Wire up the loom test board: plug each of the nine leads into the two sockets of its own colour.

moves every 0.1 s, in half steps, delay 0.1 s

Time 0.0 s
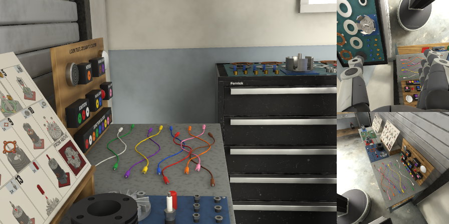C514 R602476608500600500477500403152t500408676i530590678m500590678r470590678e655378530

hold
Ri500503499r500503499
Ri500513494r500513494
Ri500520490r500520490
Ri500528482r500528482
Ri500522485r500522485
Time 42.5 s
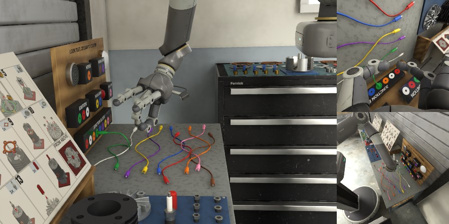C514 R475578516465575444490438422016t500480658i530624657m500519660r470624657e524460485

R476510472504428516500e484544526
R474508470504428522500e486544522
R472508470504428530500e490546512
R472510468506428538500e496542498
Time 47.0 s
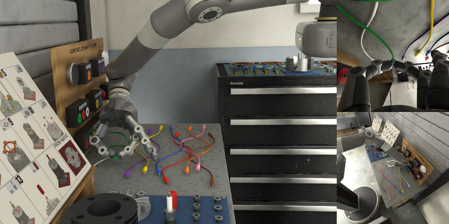C514 R460593500499575434598488484002t500486658i530603673m500512662r470602673e522489488

R500498500i500494503r500493504
hold
Ri500496501
hold
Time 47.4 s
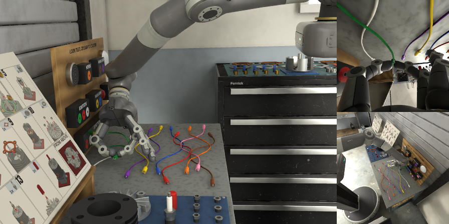C514 R460593500499575434598488484002t500486658i530595676m500512662r470595676e522489488

R500500498
R502500492
R504500482500498500500
R506498470500494500500
R509498456500492500500
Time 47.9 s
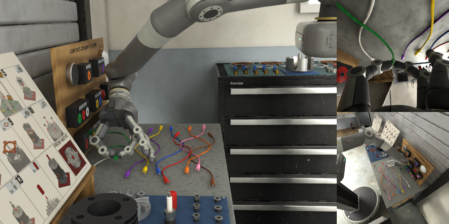C514 R461593497500575434598488486002t500486658i530594676m500512662r470595677e522489485

R511500444500490500500
R513500438500488500500
R513498440500488500500e514502462
R511500446500490500500
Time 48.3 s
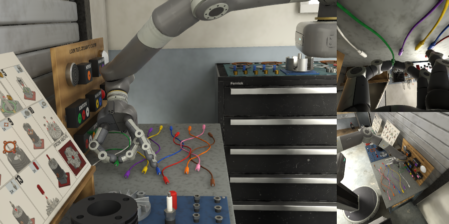C514 R463593485505575434599488494002t500486658i530594676m500512662r470595677e525488477

R509506454500492500500
R506510464500492500500
R506516474500494500500
R504522482500496500500
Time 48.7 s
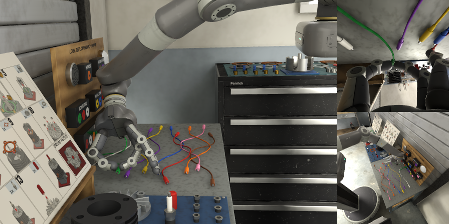C514 R465594475509575435599488500002t500486658i530594676m500512662r470595677e527490473

R502528488
R502526496
R502522500
R504520502t500512493i500498501m500478486
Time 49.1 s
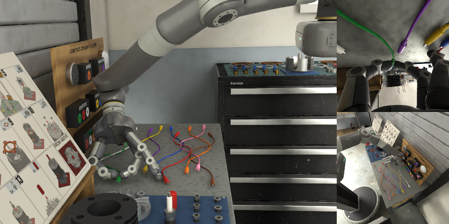C514 R465598473512575435599486501002t500486658i530598674m500512662r470595677e527493475

Rt500499500i500498501m500499500
Rt500498500m500501500
Rt500497500m500503500
Rt500496500m500505500
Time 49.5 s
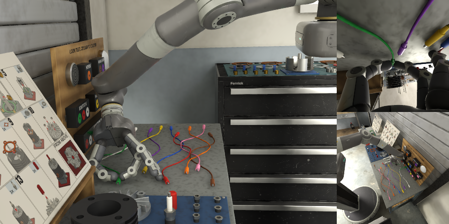C514 R465599473513575435599484501004t500485658i530600673m500512662r470595677e527493475

Rt500493500i500505498m500508499r500509496
Rt500495500i500510495m500506499r500517491
Ri500516491m500503499r500521487
Ri500514491m500500499r500518488
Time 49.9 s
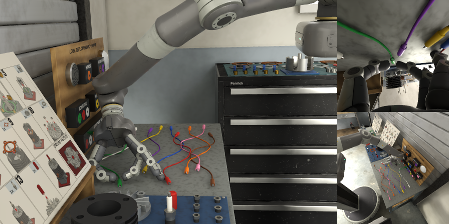C514 R466600473512575435599485501016t500480658i530608669m500519661r470606671e527493475

Ri500517487r500514489
Ri500514488r500509492
Ri500511489r500506495
Ri500501499
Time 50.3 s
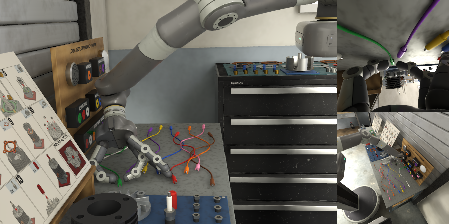C514 R466601473510575435599488501017t500479658i530627655m500519661r470622659e527494474

Ri500498502
Ri500499501
Ri500499501
hold
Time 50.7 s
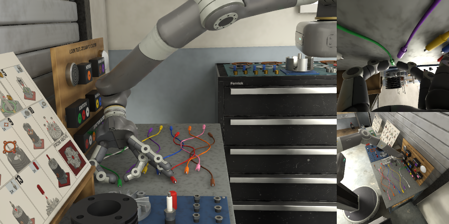C514 R466601473510575435599488501017t500479658i530626656m500519661r470625657e527493474

R500496500t500505500m500495500
R500488500
R500478500500504494500t500501499m500497498
R500470504500514484500t500508496i500497502m500488493r500498502
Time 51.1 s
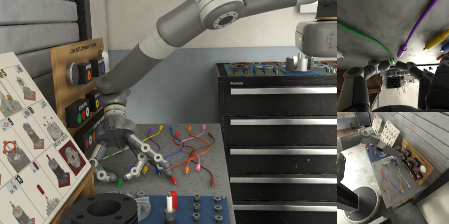C514 R466599473510575435599487501010t500482658i530625657m500515661r470625657e527491473

R500468508500528474500t500500499i500499500m500497499r500500499e494472508
R502472510500548466500t500507497i500498502m500488495r500498502e496470502
R504476512501562460500t500499502i500502498m500505504r500502498
R506478514499570458500m500505503r500504496
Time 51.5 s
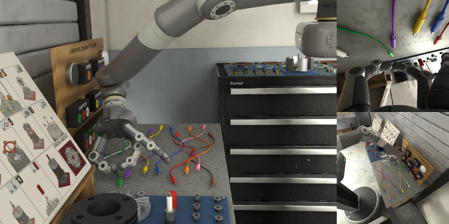C514 R466592475507573432590466473000t500486656i530624658m500507657r470621660e526484474

R506482516497574456500r500503497
R506484516493576458500r500503497e500452504
R506486516492576462500i500503497r500504496e504456496
R508486516492574466500i500503497e508456490
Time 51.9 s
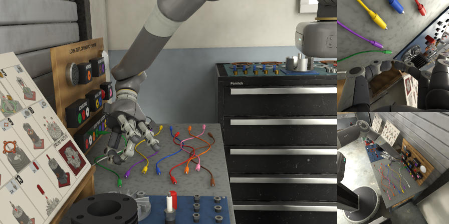C514 R467588479490571430546441434005t500484658i530619662m500513660r470622660e526473474

R508488514490574472500i500503497e512452486
R504490516490574478500i500506495e514452486
R502492516490572482500i500507494e516454484
R502494514490572484500e520458478
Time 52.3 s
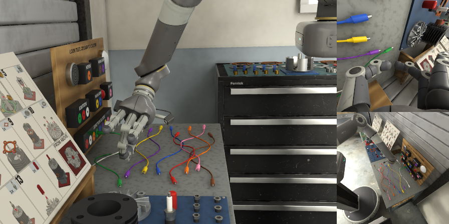C514 R467586482465570438491431428006t500484658i530619662m500513660r470622659e529462471

R500496514490570488500e522462474
R498498512490570492500e524466472
R496498512488570494500e524468474
R494500512486572494500e524474474
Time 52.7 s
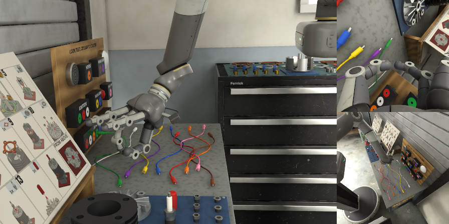C514 R466585486442569457450428451006t500484658i530625657m500513660r470622659e534455466

R492500510482572496500e522478476
R492500510478572498500e520484476
R490502512476572500500e520490474
R488502512472574502500e516496480
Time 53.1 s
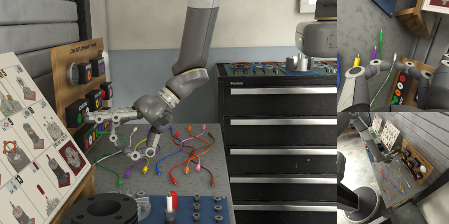C514 R465585489428567483432426497006t500484658i530625657m500513660r470622659e538451462

R488502510466574504500e514496482
R486502508464572506500
R484504510462572508500
R482504512458574509500
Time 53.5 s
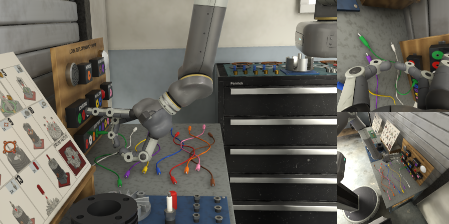C514 R462586492424564508448432552006t500484658i530625657m500513660r470622659e540450459

R480504512458572513500
R480504512460570515500e508518480
R482506512460568517500
R482506512464560520500
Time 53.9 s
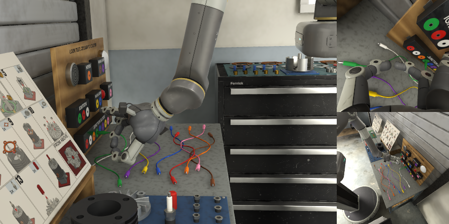C514 R459587496428563529494453588006t500484658i530625657m500513660r470622659e541453457

R484506514472552518500
R486504512480542514500
R488504508486530510500
R488502510492516506500
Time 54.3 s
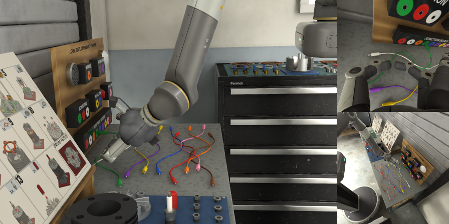C514 R455589498433562542533474591006t500484658i530625657m500513660r470622659e541457455

R490500510496506504500
R496500506500502502500
hold
hold
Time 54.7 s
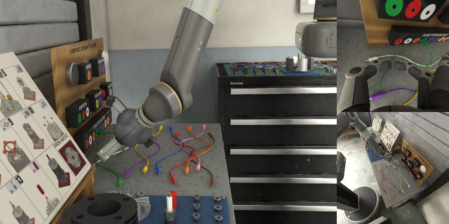C514 R454589500434561544539477589006t500484658i530625657m500513660r470622659e540458456

hold
hold
R494504500
R486506502
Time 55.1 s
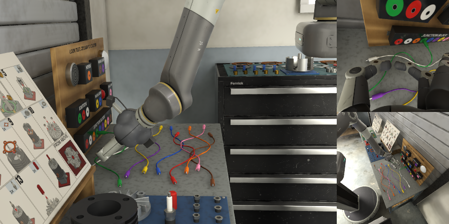C514 R454589500434561544538477589006t500484658i530625657m500513660r470622659e540458456

R472512504
R460516505
R452520505
R454520503
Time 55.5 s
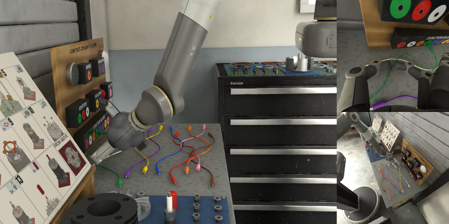C514 R447592501434561544538477589006t500484658i530625657m500513660r470622659e537464458

R460518503
R466518502
R478522502
R486524500
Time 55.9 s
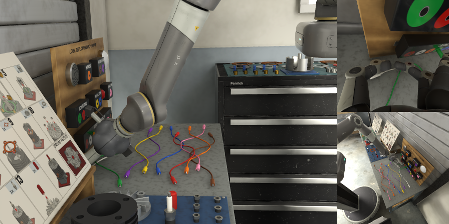C514 R438596501434561544539477589006t500484658i530625657m500513660r470622659e534470461

R494518500
R498510500
R504504500
R510502500
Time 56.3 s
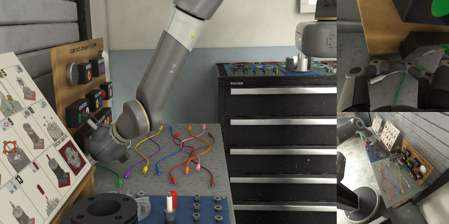C514 R437600501434561544538477589006t500484658i530625657m500513660r470622659e533473462

R514502500
R520502500
R530502498
R538502496
